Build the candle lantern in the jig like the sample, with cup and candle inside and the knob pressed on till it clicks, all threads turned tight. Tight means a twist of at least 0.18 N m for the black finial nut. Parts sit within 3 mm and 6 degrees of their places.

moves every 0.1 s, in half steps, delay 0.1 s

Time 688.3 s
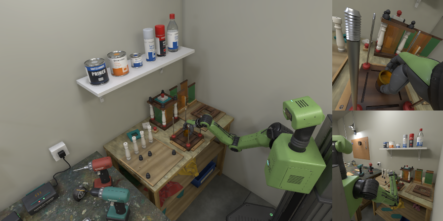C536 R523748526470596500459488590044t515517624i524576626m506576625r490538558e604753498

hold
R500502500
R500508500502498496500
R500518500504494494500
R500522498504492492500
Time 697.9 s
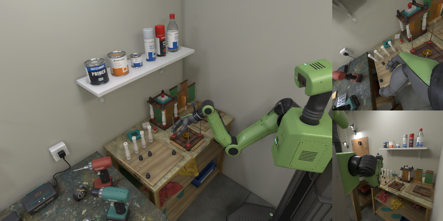C536 R502687461437553443466547581060t515510624i524584626m507584625r490540566e581712455

R500458500e500458500
R500458500e500458500
R500460500e502460500
R500466500e506462498
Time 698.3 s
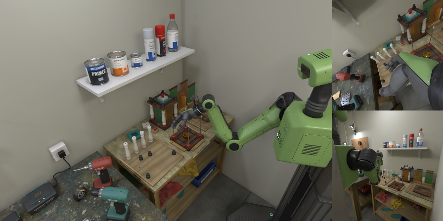C536 R502679462437553443466547581060t515510624i524584626m507584625r490540566e581705455

R500478498e508472498
R500488498e504486498
R500496500
hold
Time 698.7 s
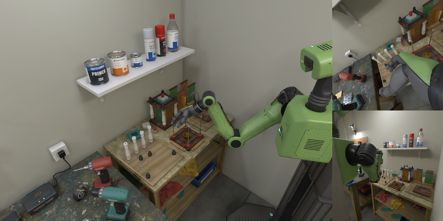C536 R502675461437553443466547581060t515510624i524584626m507584625r490540566e582699455

hold
hold
hold
B500500497
B500500488
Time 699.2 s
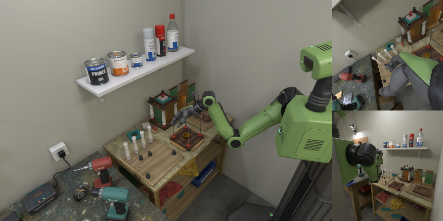C536 R502675461437553443466547581060t515510624i524584626m507584625r490540566e582699455

B500500476
R502500502 B500500463
B500500453
B500500443
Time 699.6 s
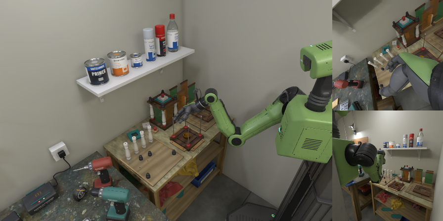C536 R507675473433553448473547584060t515510624i524584626m507584625r490540566e585699459

B500500435
R502498502 B500500428
R502498502 B500500424
R502498502500500500500 B500500421
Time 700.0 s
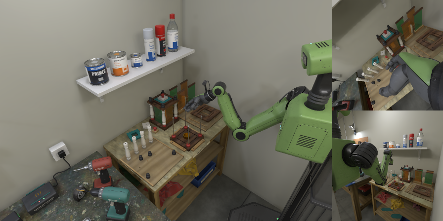C536 R525675503423553465492547588060t515510624i524584626m507584625r490540566e599699472

B500500420
B500500420
B500500424
B500500428
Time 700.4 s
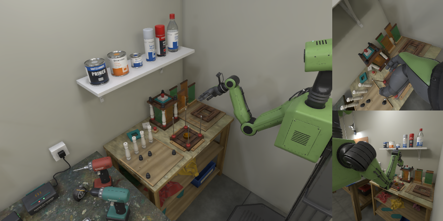C536 R547675525417553481510547588060t515510624i524584626m507584625r490540566e612699480

B500500434
B500500442
R498500500 B500500452
B500500463
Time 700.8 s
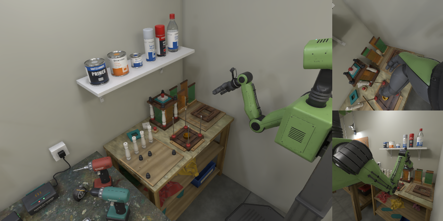C536 R573675543415553498527547584060t515510624i524584626m507584625r490540566e629699486

R498500498 B500500474
B500500486
R498500498 B503500495
B513500500
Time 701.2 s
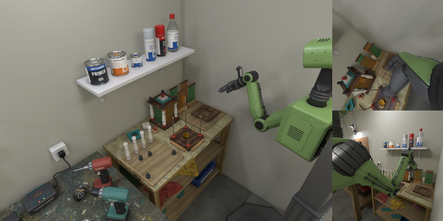C536 R580675546415553502532547582060t515510624i524584626m507584625r490540566e633699487

B527500501
B541500501
B552500501
B559500500
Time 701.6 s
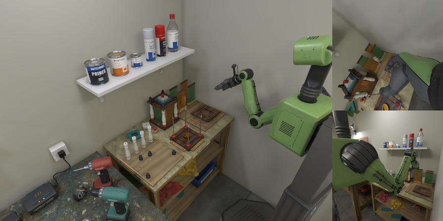C536 R573675557415553502531547582060t515510624i524584626m507584625r490540566e627699495

B562500500
B562500500
B558500500
B550500500
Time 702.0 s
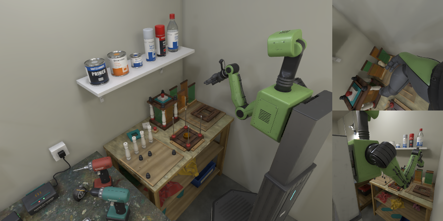C536 R559675579415553502531547582060t515510624i524584626m507584625r490540566e614699517

R500498498 B539500500
B526500500
B511500500
B502500504
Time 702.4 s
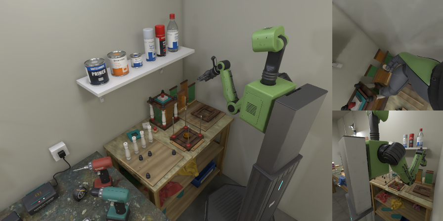C536 R550675592415553502531547582060t515510624i524584626m507584625r490540566e604699531

B499500513
B499500524
B500500534
R496502502 B500500542
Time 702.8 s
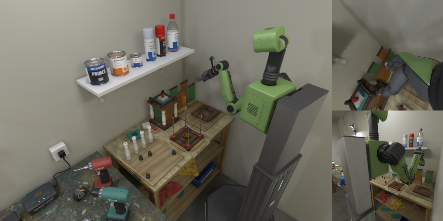C536 R545675588415553498527547584060t515510624i524584626m507584625r490540566e601699531

R498500498500500500500 B500500551
B500500559
B500500565
R498500500 B500500571
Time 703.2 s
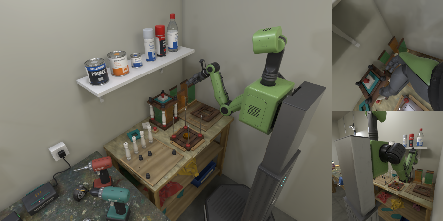C536 R521675572417552483512547587060t515510624i524584626m507584625r490540566e586699526

B500500576
R498500498 B500500580
B500500582
B500500583
